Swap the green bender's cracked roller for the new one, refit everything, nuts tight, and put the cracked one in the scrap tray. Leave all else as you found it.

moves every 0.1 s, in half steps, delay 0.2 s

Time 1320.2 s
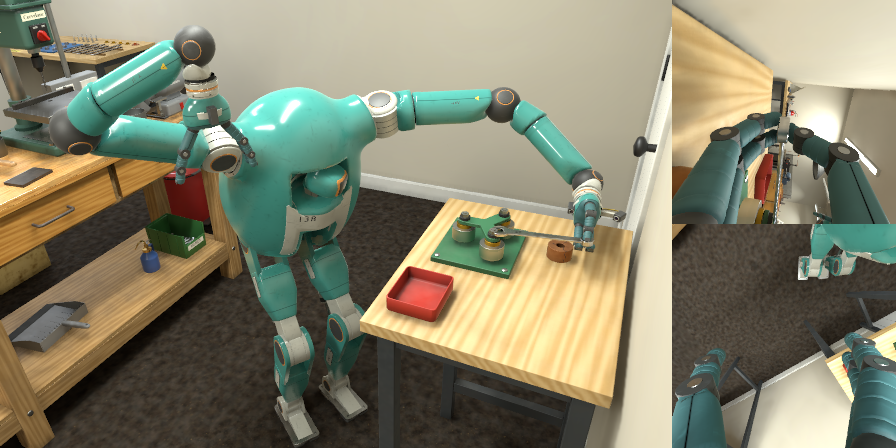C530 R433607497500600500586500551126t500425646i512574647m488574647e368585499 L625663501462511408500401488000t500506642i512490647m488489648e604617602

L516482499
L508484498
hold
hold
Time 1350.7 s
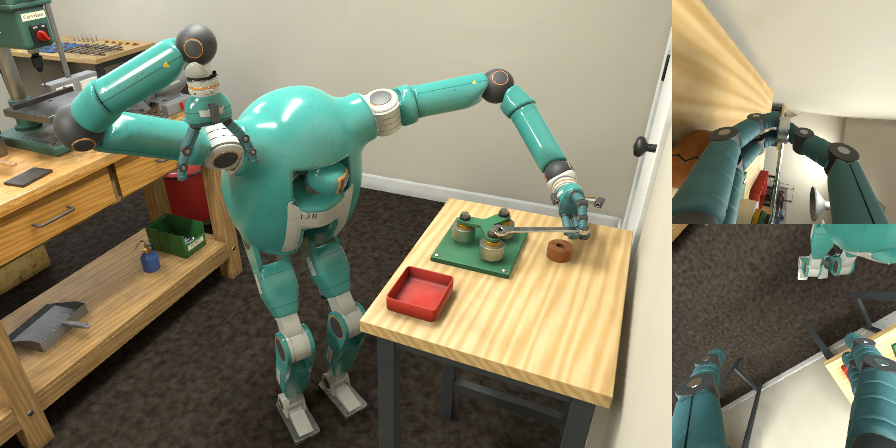C530 R433607501500600500586500550126t500425646i512574647m488574647e368585503 L627662512486510402505401489000t500505642i512490647m488489648e604610620

L519486502
L517480503
L509484502
hold
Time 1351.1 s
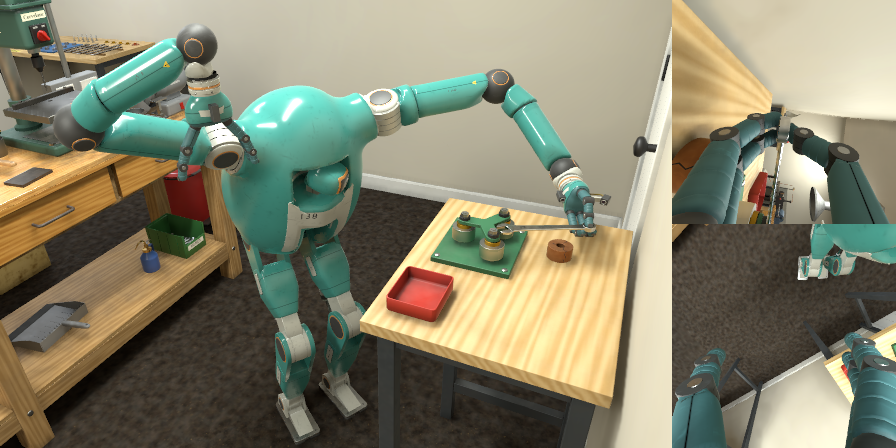C530 R433607501500600500586500550126t500425646i512574647m488574647e368585503 L631660513486510402505401489000t500505642i512490647m488488648e604610620

hold
Lt500475484
hold
L500500500
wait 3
L496486503
L491476508
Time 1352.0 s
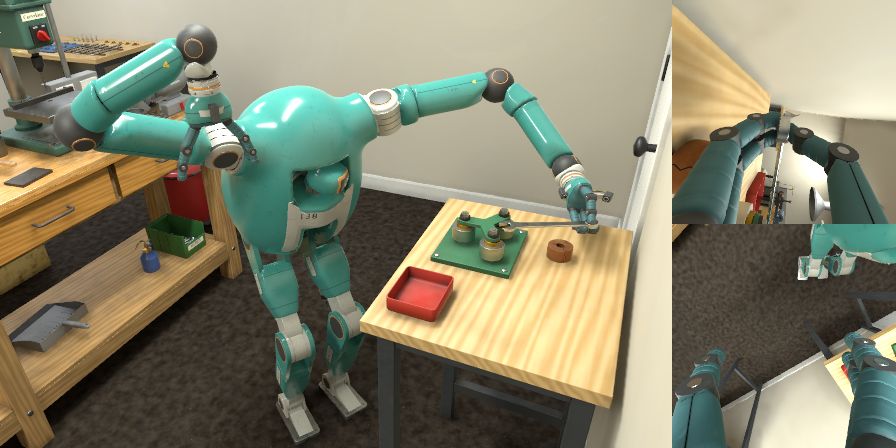C530 R433607501500600500586500550126t500425646i512574647m488574647e368585503 L631658513486510402505401489000t500505642i512490647m488488648e604609620

L480482524498496502500
L466498545499492504500
L448508569499486504500
L431508587499484504500
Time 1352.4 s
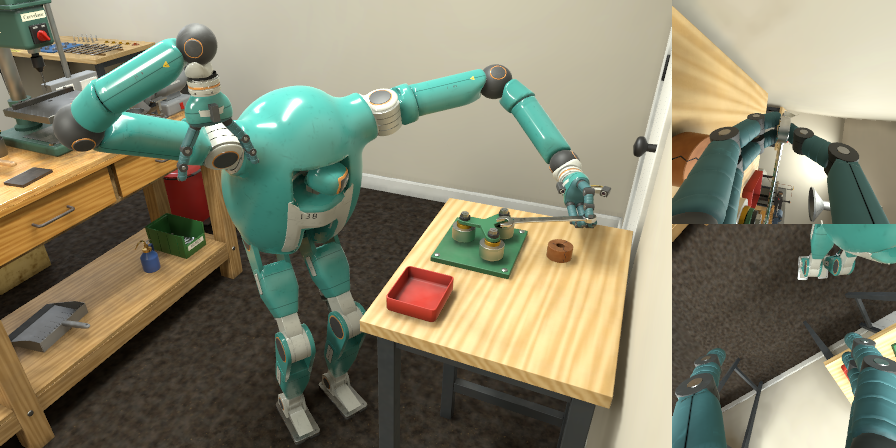C530 R433607501500600500586500550126t500425646i512574647m488574647e368584503 L629655515487510401505401489000t500505642i512490647m488488648e603607625

L428508589499484504500
L432508580499486504500
L448508559499490504500e471490550
L466506537498494502500e480498534
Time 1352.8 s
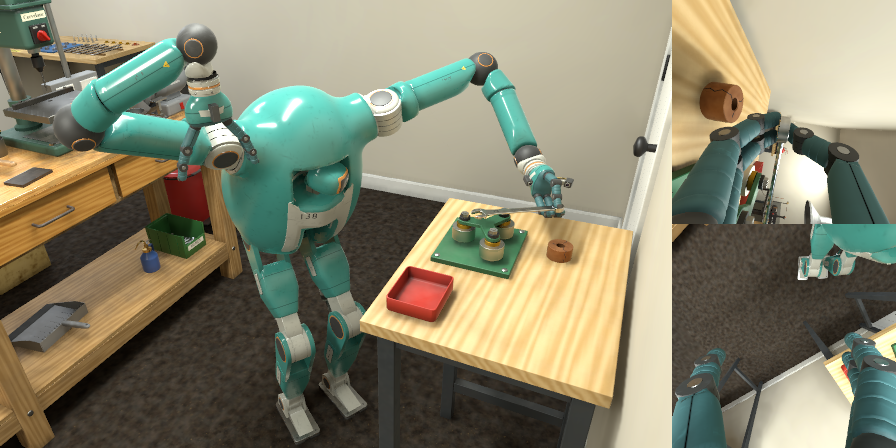C530 R433607501500600500586500550126t500425646i512574647m488574647e368585503 L617656532499508400509401491000t500505642i512490647m488488648e596602643

L483502516t500475483i500522489
hold
L500500500
hold
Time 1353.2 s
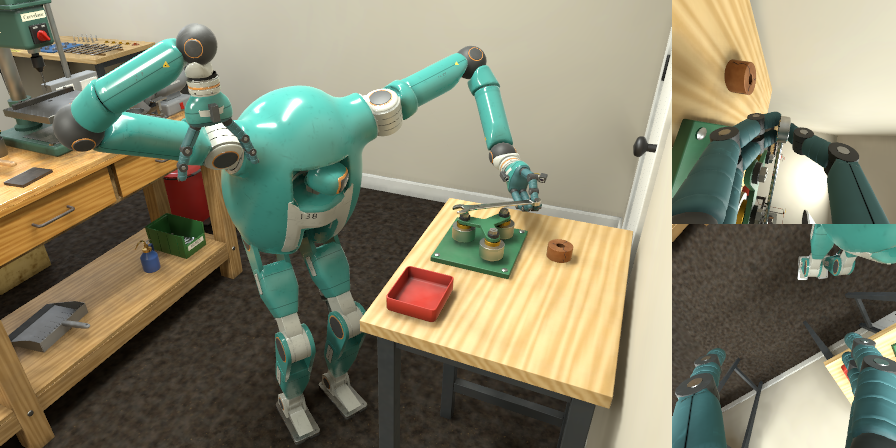C530 R433607501500600500586500550126t500425646i512574647m488574647e368585503 L609657541505507400511401493000t500505642i512490647m488488648e591600651

hold
L497502496501498504500
L497506493503498506500
L498506492
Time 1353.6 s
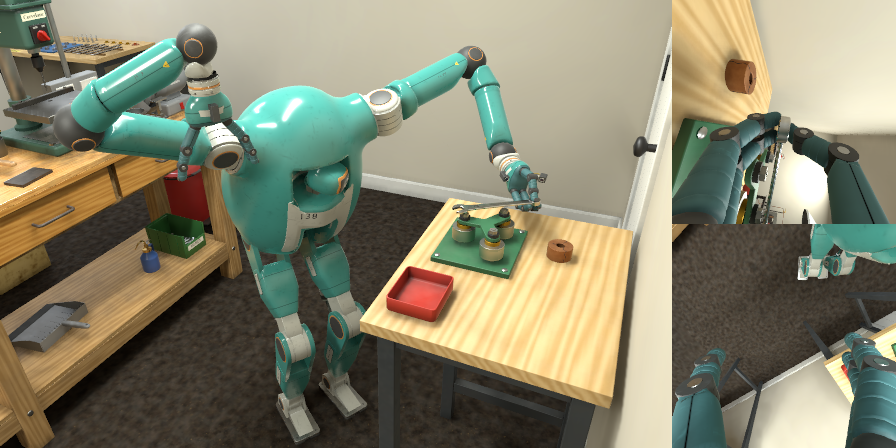C530 R433607501500600500586500550126t500425646i512574647m488574647e368585503 L609657541504507400511401493000t500505642i512490647m488488648e591600651

L499504496500500502500
L500506498
L500508500
hold
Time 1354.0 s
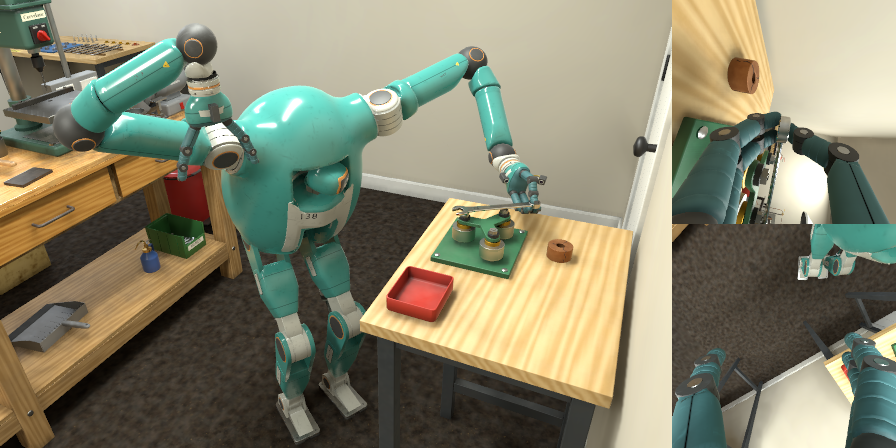C530 R433607501500600500586500550126t500425646i512574647m488574647e368585503 L609659540505509401513401492000t500505642i512490647m488488648e592601650

L500502500
Lt500474482m500527486
hold
Lt500480488i500517493m500521491
Lt500493496i500506498m500507497
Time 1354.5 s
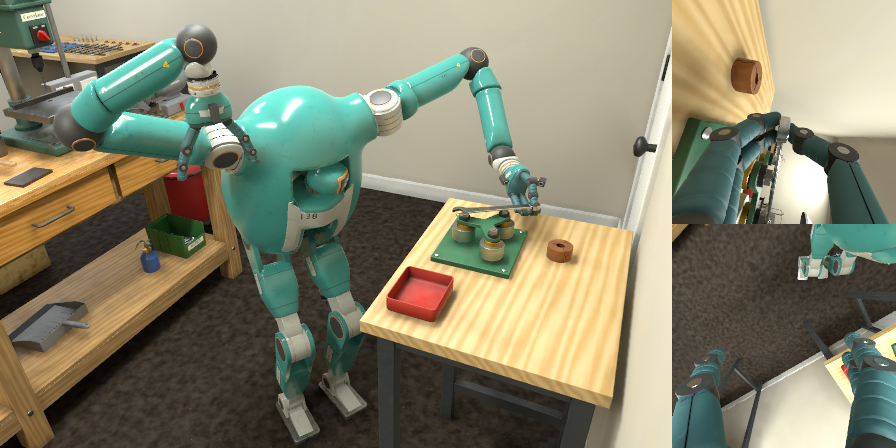C530 R433607501500600500586500550126t500425646i512574647m488574647e368585503 L609660540505509401513401492000t500505642i512490647m488488648e593601649

Lt500501500i500499500m500499500
Lt500502500i500498500m500498500
Lt500503500i500497499m500497499
Lt500505500i500496499m500497499
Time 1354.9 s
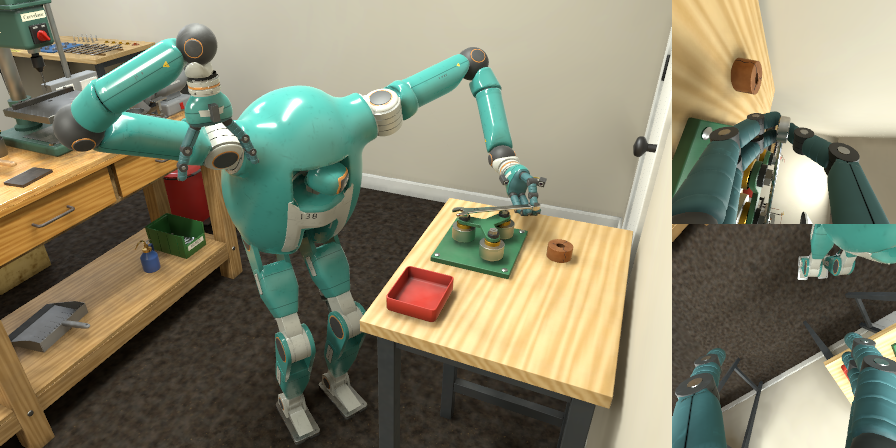C530 R433607501500600500586500550126t500425646i512574647m488574647e368585503 L609660540505509401513401492001t500506642i512489647m488487648e593601649

Lt500514503i500492500m500491499
Lt500513503m500493499
Lm500496499
hold
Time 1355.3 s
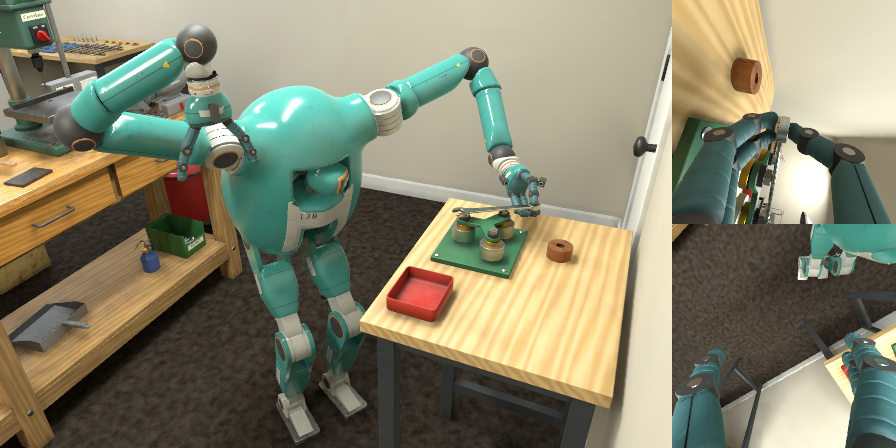C530 R433607501500600500586500550126t500425646i512574647m488574647e368585503 L609660540505509401513401492011t500512643i512484646m488483648e593601649

hold
hold
L497500515
L494500530
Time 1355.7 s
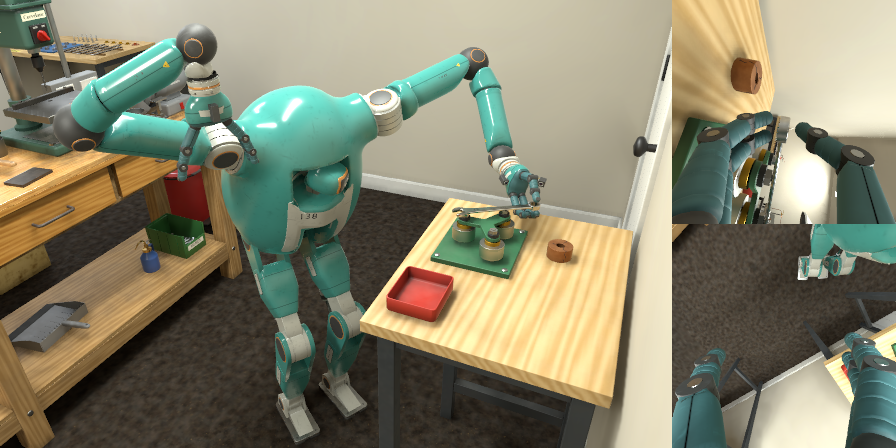C530 R433607501500600500586500550126t500425646i512574647m488574647e368585503 L609660540505509401513401492025t500521645i512479647m488479647e593601649

L494494534500498498500
L494484530502496498500t500501501
L496468519501494496500
L498454511503492493500
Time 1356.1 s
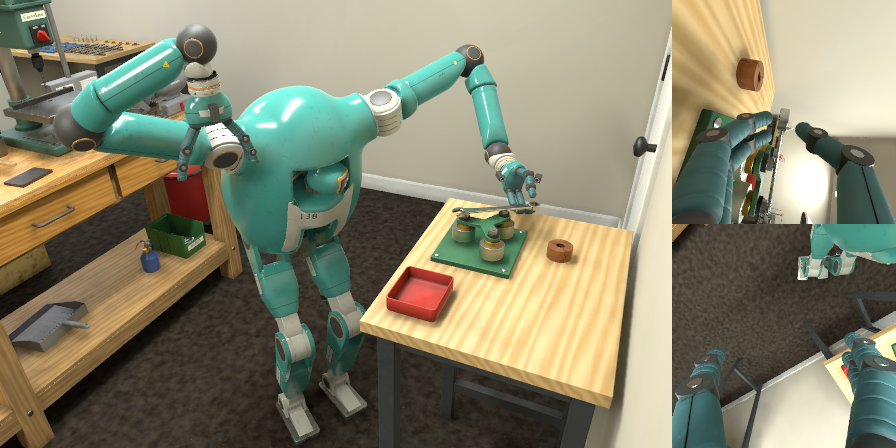C530 R433607501500600500586500550126t500425646i512574647m488574647e368585503 L608659546506509401513401492025t500521645i512479647m488479647e590600653

L497446505502492491500e462494544
L497442505502492489500e460498544
L499442504502492491500e463498540
L499444504502492491500
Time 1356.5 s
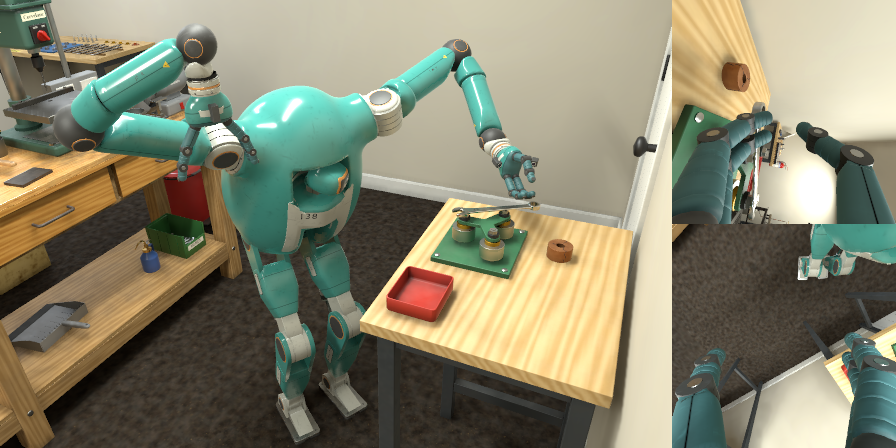C530 R433607501500600500586500550126t500425646i512574647m488574647e368585503 L607649548513510401508401491026t500522646i512479647m488479647e583597661

L497454505503492493500
L496468503501494496500
hold
L500496500500500498500
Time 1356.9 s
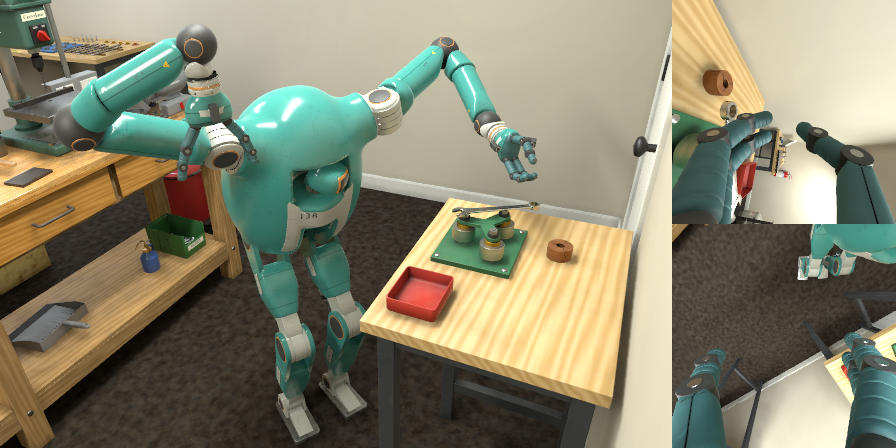C530 R433607501500600500586500550126t500425646i512574647m488574647e368584503 L607638549520512403502401489026t500522646i512479647m488479647e575597669

hold
hold
hold
L502502498500500502500
L501504494505500503500
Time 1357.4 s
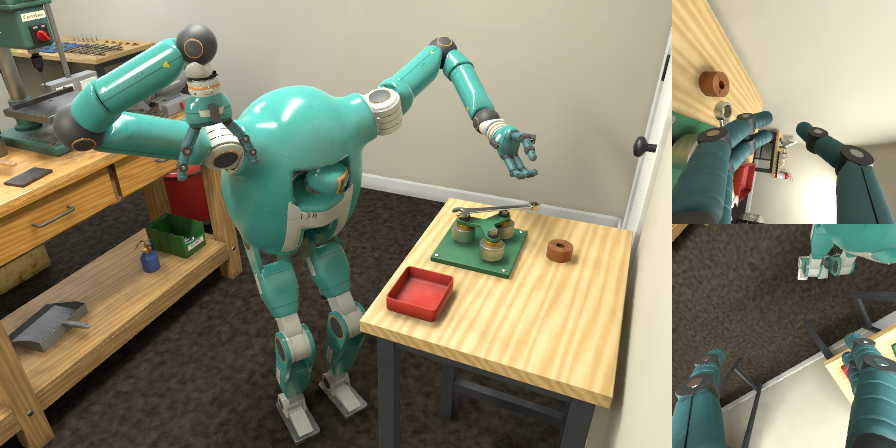C530 R433607501500600500586500550126t500425646i512574647m488574647e368584503 L607637549520511403501401489026t500522646i512479647m488479647e574597670

L502508487507502505500
L502514481511504506500e515508491
L501518475516504507500e520510486
L501520471518504509500e524506479
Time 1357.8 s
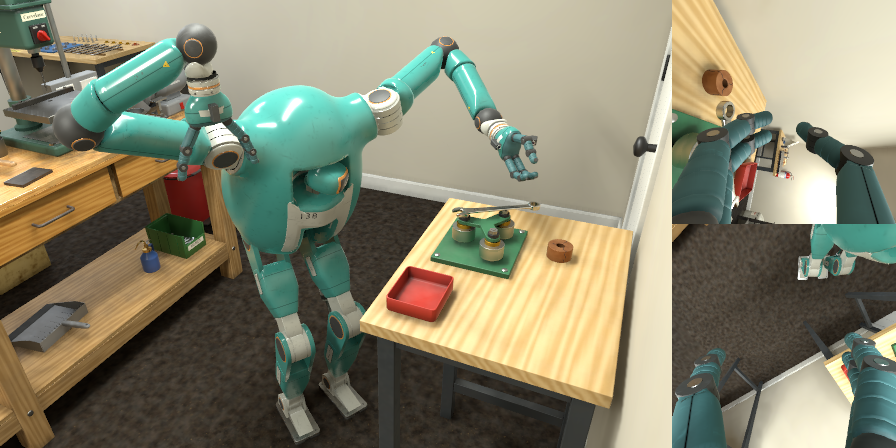C530 R433607501500600500586500550126t500425646i512574647m488574647e368584503 L607638547519515403503401485026t500522646i512479647m488479647e575597669

L500522467523504512500e528504474
L497524466525506513500e528506468
L495522464527506513500e534506465
L491518463531506514500e535504459
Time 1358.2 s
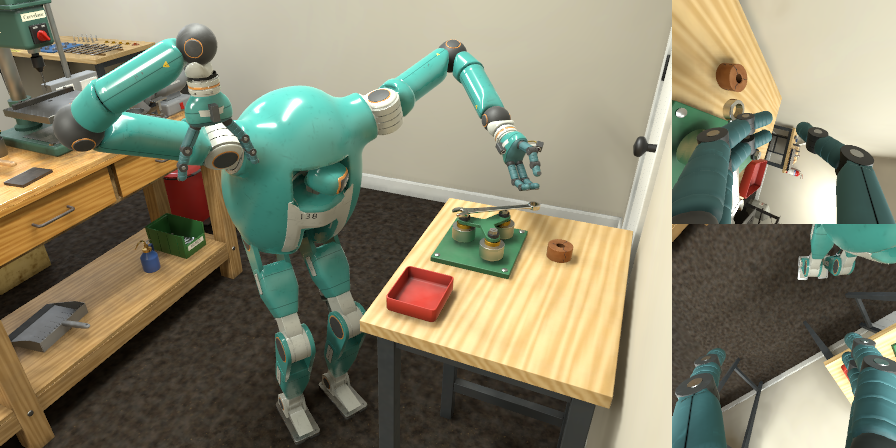C530 R433607501500600500586500550126t500425646i512574647m488574647e368585503 L607643541514531406510405470026t500522646i512479647m488479647e580598664

L487516466533506514500e534502455
L482510469535506514500e533500451
L478504472535506514500e533498449
L473500475537506513500
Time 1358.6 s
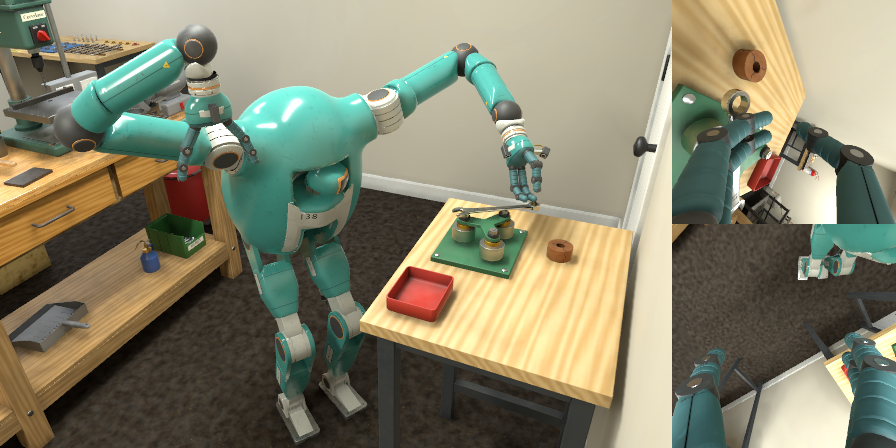C530 R433607501500600500586500550126t500425646i512574647m488574647e368585503 L604648533505553416517416448026t500522646i512479647m488479647e588600656

L468496482540508509500
L466498490542510506500
L467498498544510504500
L468492504543510502500
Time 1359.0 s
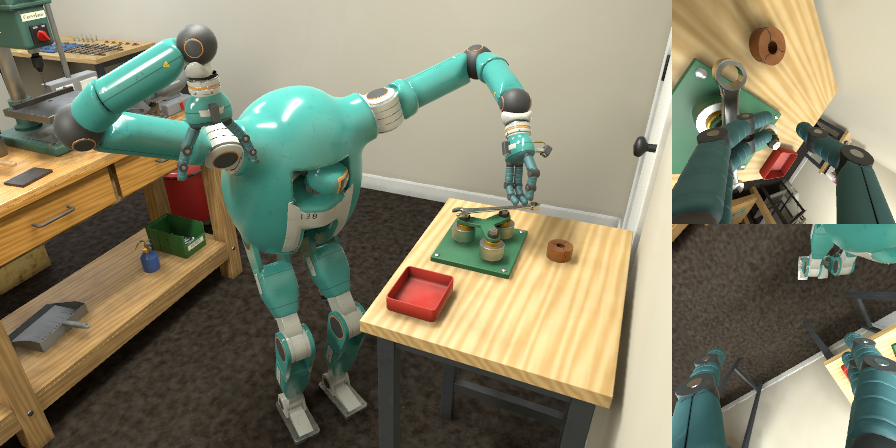C530 R433607501500600500586500550126t500425646i512574647m488574647e368585503 L598648529497576435519436425026t500522646i512479647m488479647e595599644

L469486508540508498500
L472480512540508496500
L474476515538508497500
L477472517536508495500e502478447
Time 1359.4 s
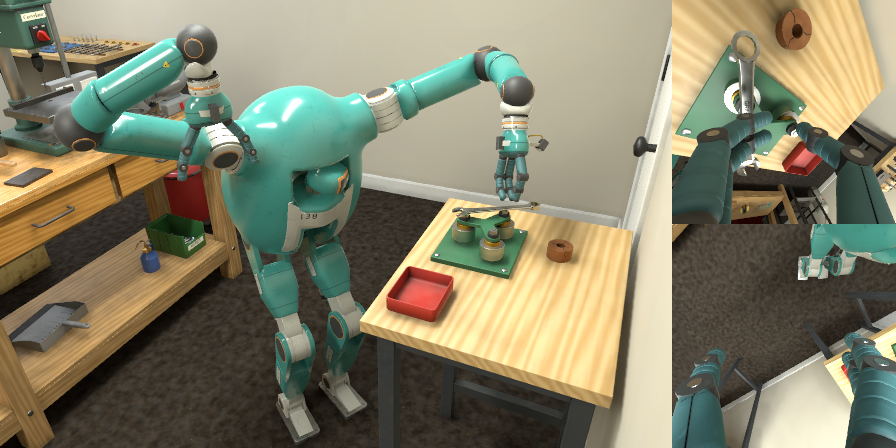C530 R433607501499600500586500550126t500425646i512574647m488574647e368585503 L591647531493592461514462408026t500522646i512479647m488479647e599596630

L479472516531506494500
L481472516527506493500
L485474515523506493500
L490476512520504496500
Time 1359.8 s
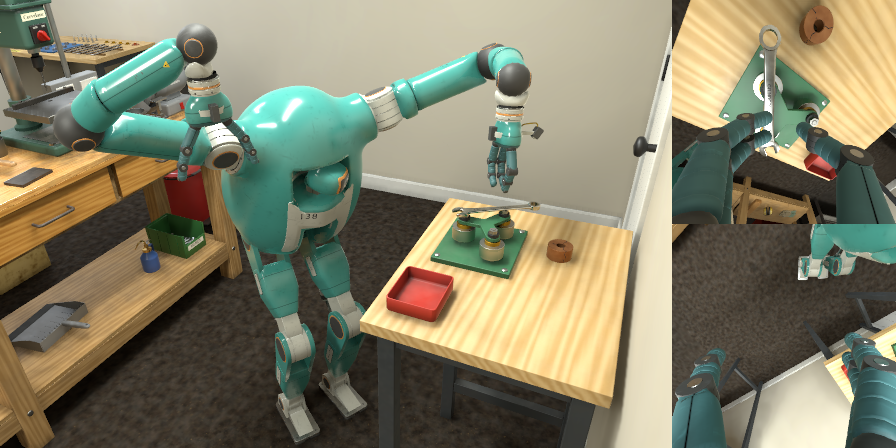C530 R433607501499600500586500550126t500425646i512574647m488574647e368585503 L587641535496599486508486401026t500522646i512479647m488479647e600592618

L492480510514502497500
L493488507509502496500
L497494505506502497500
hold
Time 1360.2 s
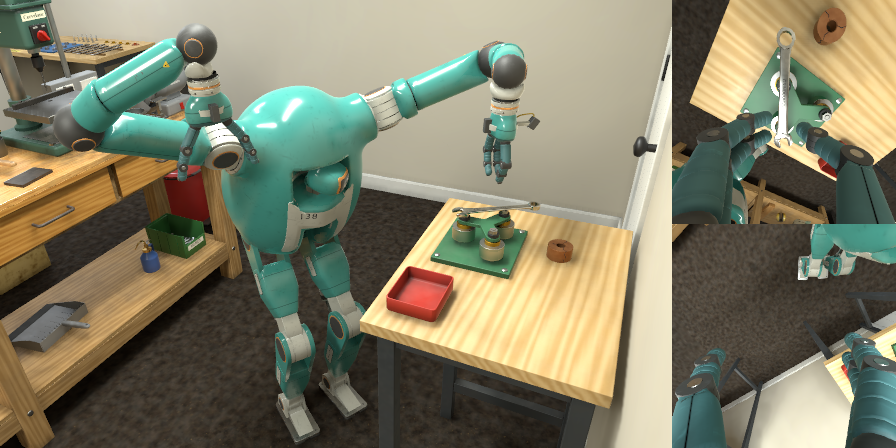C530 R433607501500600500586500550126t500425646i512574647m488574647e368585503 L585636538499600498505498400026t500522646i512479647m488479647e599590612

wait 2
Lt500504501i500495501m500496501
Lt500519505i500481504m500481505
Lt500537504i500465504m500463504
Lt500545499i500460500m500459500
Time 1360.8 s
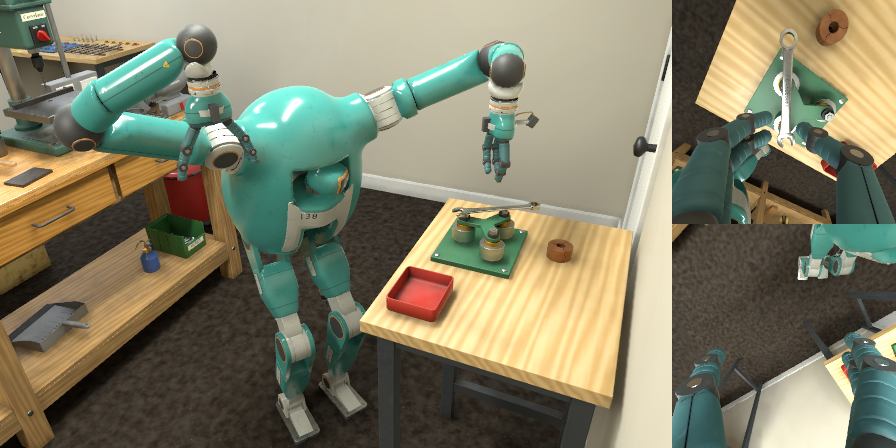C530 R433607501500600500586500550126t500425646i512574647m488574647e368585503 L584636538500600500504500400027t500523646i512479647m488478647e599589611

Li500464495m500464495
Lt500521495i500477495
Lt500510497
Lt500505498
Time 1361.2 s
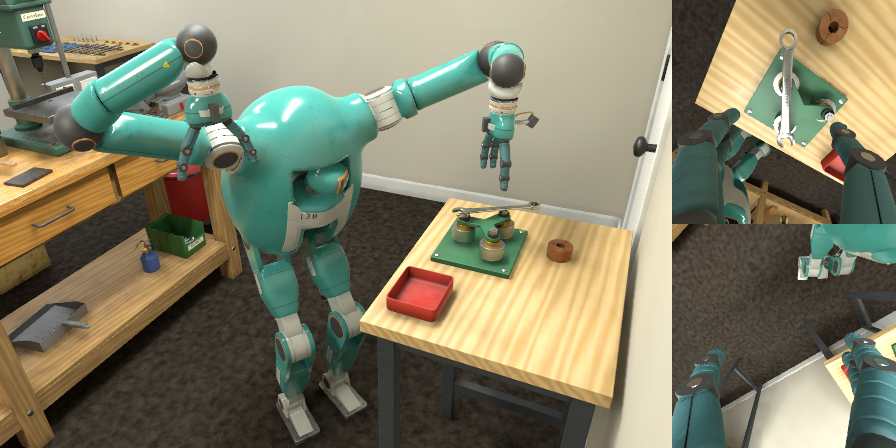C530 R433607501500600500586500550126t500425646i512574647m488574647e368585503 L584636538500600500504500400112t500567649i512438650m488437650e599589611

L500498500t500499500i500501500m500501500
L500492500t500489500i500510500m500510500
L500484500t500488500i500511500m500512500
L500494500t500490499i500510499m500511499
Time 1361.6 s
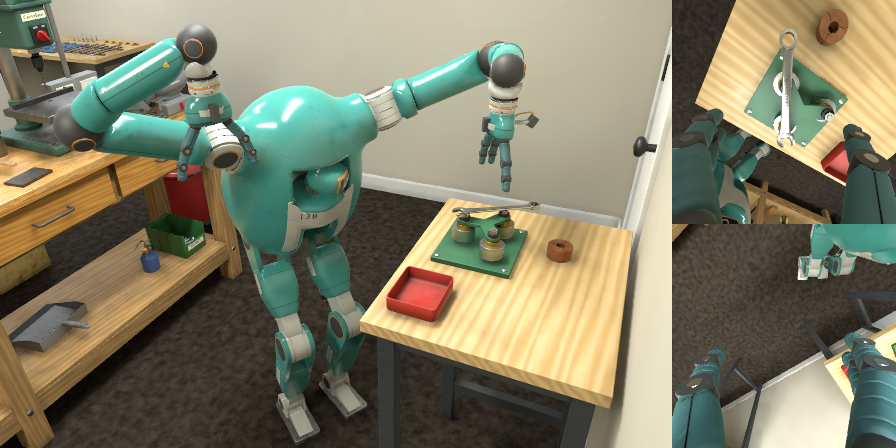C530 R433607501500600500586500550126t500425646i512574647m488574647e368585503 L584636538500600500504500400126t500575646i512427647m488427647e599589611

L500516500t500492499i500510499m500510499
L500546502t500493500i500511500m500511500
L501568504t500494500i500512500m500512500
L501568504t500494500i500512500m500513499
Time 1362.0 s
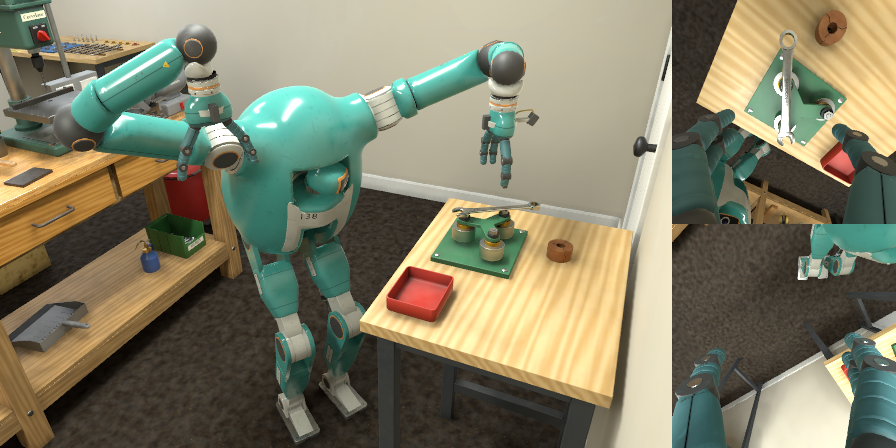C530 R433607501500600500586500550126t500425646i512574647m488574647e368585503 L584636538500600500504500400104t500562646i512440647m488441646e599589611

L500552502t500493500i500512496m500512495
L500530502t500492500i500512491m500513489
Lt500492500i500513485m500513486
L500502500t500491497i500511488m500511489
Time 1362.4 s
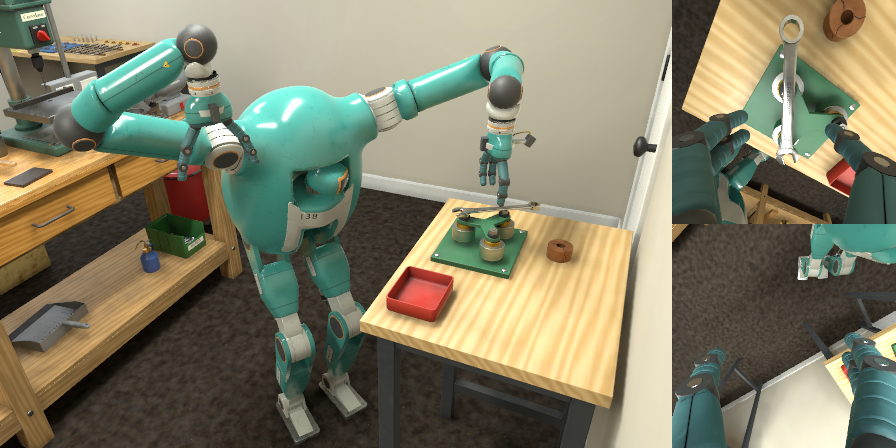C530 R433607501500600500586500550126t500425646i512574647m488574647e368585503 L584649539500600500504500400081t500554646i512455646m488456645e600593612

Lt500491493i500510493m500510494
Lt500491489i500510497m500509498
Lt500488486i500506499m500506499
Lt500489490i500505500m500504500
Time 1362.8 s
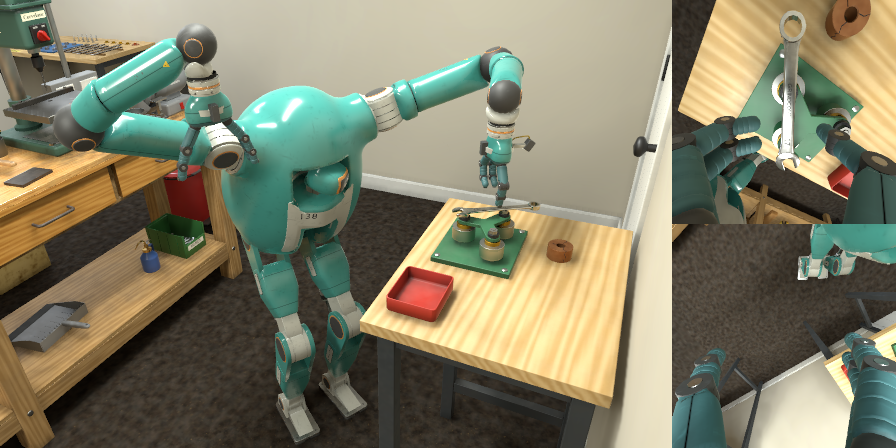C530 R433607501500600500586500550126t500425646i512574647m488574647e368585503 L584650539500600500504500400055t500543643i512470632m488471631e601593612

Lt500491494i500502500m500502500
Lt500494498i500502500
Lt500495500
Lt500495501
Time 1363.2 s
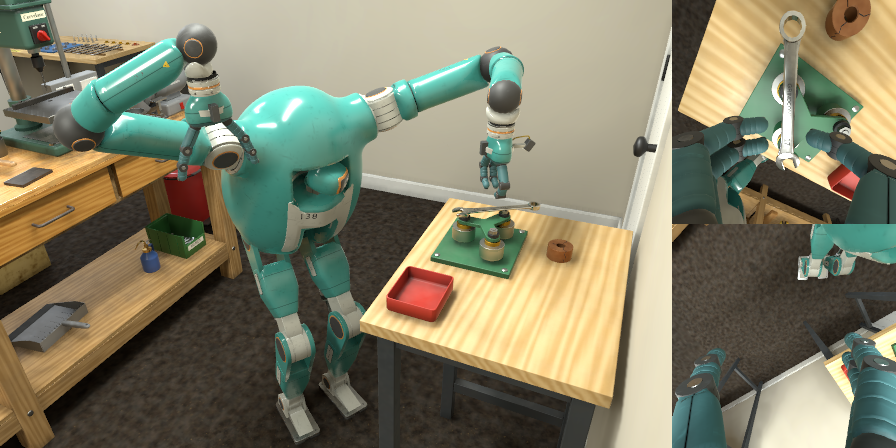C530 R433607501500600500586500550126t500425646i512574647m488574647e368585503 L584650539500600500504500400035t500529630i512477631m488478631e601593612

Lt500497500
Lt500498500
L502508498500498500500
L505522493500494500500
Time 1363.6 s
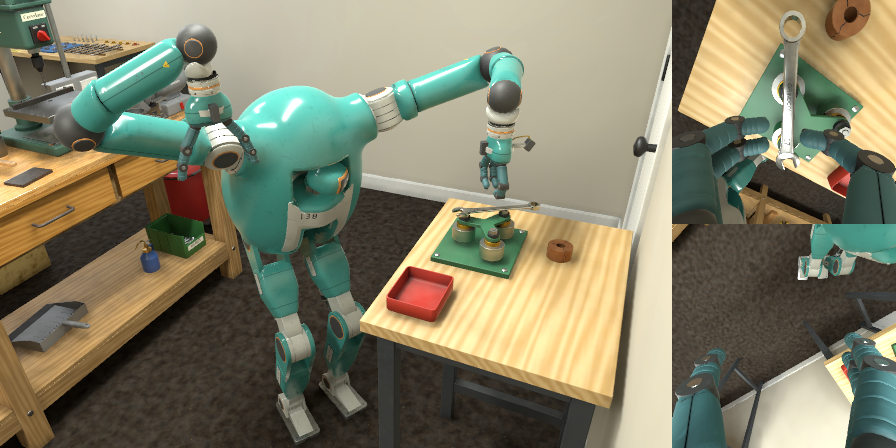C530 R433607501500600500586500550126t500425646i512574647m488574647e368585503 L584650539500600500504500400029t500524630i512478631m488478631e601593612

L507536495500494500500
L504544497
L500540500
L500530500
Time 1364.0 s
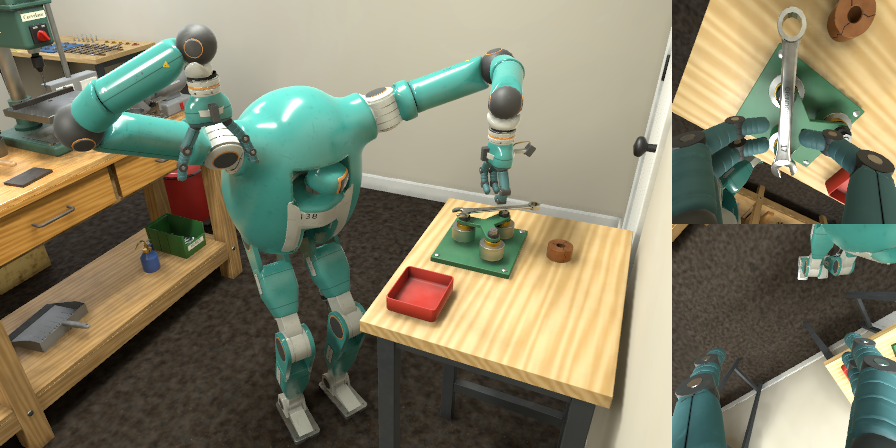C530 R433607501500600500586500550126t500425646i512574647m488574647e368585503 L585655538500600500507500400028t500523630i512478631m488478631e601595611

L500516500
hold
hold
Lt500499500i500502500m500502500
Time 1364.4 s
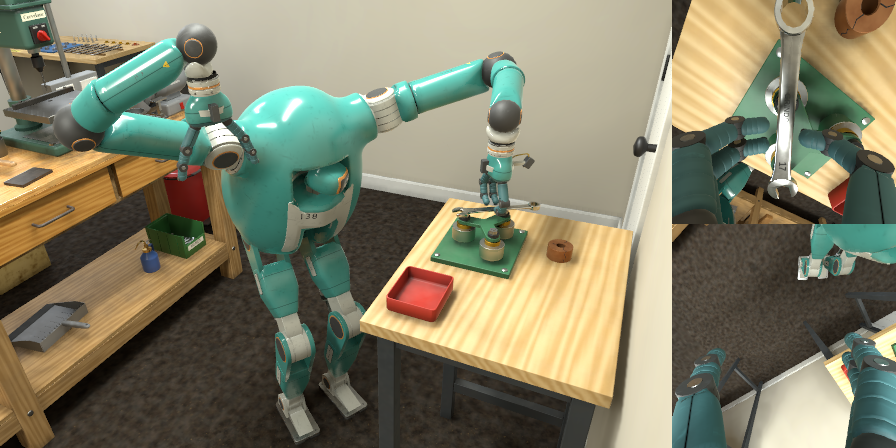C530 R433607501500600500586500550126t500425646i512574647m488574647e368585503 L585661538500600500507500400028t500523630i512478631m488478631e602597611

Lt500495500i500505500m500505500
Li500505500m500505500
Lt500496500i500505500m500505500
Lt500497500i500505500m500505500
Lt500497500i500505500m500505500
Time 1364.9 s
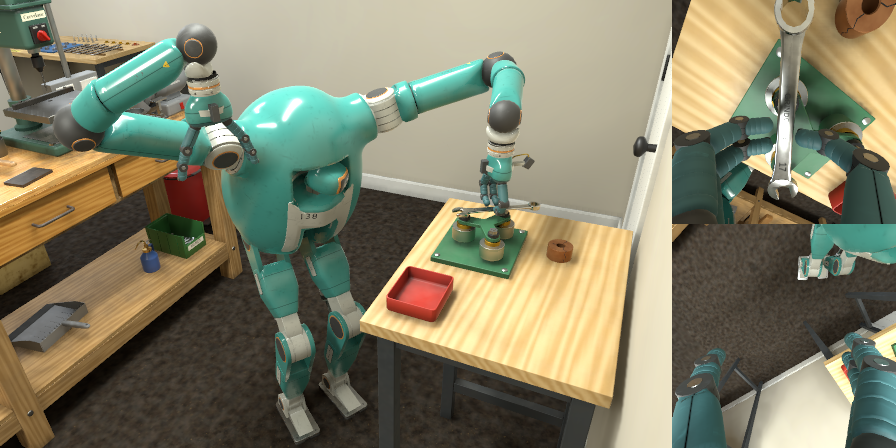C530 R433607501500600500586500550126t500425646i512574647m488574647e368585503 L585661538500600500507500400020t500519630i512482631m488482631e602597611

Lt500497500i500505500m500505500
Lt500496500i500505500m500505500
Lt500501500i500505500m500501500
Lt500499499i500501499m500501499
